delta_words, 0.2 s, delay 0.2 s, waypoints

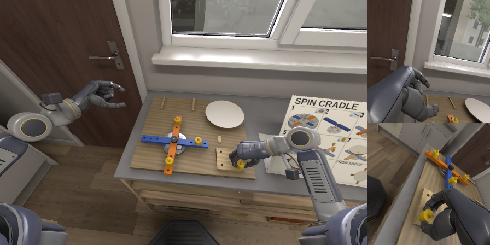R 230 554 249, 0 100 -1, -96 0 26, 22, tips 15 29 124, 24 66 125, 5 66 125, -10 40 62, -21 39 56. L -217 326 392, 77 53 36, 18 36 -92, 27, tips 15 -18 124, 15 -76 126, 6 -44 74, -10 -40 66, -22 -40 59. Base. Head 0 50. Camera 605, 0 76 65, 100 0 0

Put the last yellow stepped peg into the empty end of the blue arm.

R up 2 cw 1 close 14t503525491i498485495m501487495r500501496l501501497 L up 1 away 1 tipaway 0 close 1t500500500i500499500m500500499r500500500l500500500 B500499500 E501500
